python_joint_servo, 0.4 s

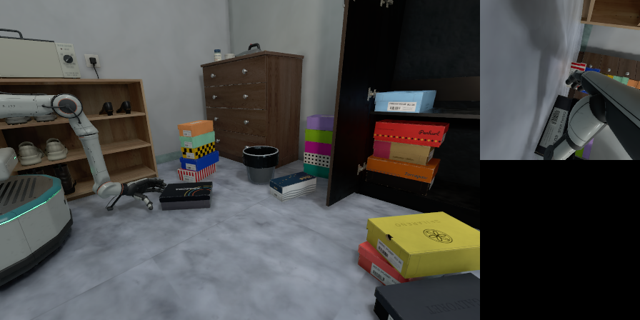R joints 2 85 93 153 75 88, 721 -40 28, 69 -53 -50, 61 80 -1, 136, tips 22 -44 155, 30 176 156, 5 177 157, -18 178 151, -41 170 128. Torso joints 6. Base. Camera 378 -1224 614, 60 74 -31, 77 -64 -4
arm.servo_j([0.043, 1.483, 1.614, 2.665, 1.315, 1.536])
arm.gripper.move(0.136)
arm.move_thumb(0.022, -0.044, 0.155)
arm.move_index(0.030, 0.176, 0.156)
arm.move_middle(0.005, 0.177, 0.157)
arm.move_ring(-0.018, 0.178, 0.151)
arm.move_little(-0.041, 0.170, 0.128)
torso.move(0.006)
base.move(0.000, 0.000, 0.000)

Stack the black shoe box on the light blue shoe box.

arm.servo_j([0.083, 1.497, 1.540, 2.643, 1.238, 1.578])
arm.move_thumb(0.021, -0.044, 0.155)
arm.move_index(0.030, 0.176, 0.157)
arm.move_middle(0.006, 0.177, 0.157)
arm.move_little(-0.042, 0.173, 0.123)
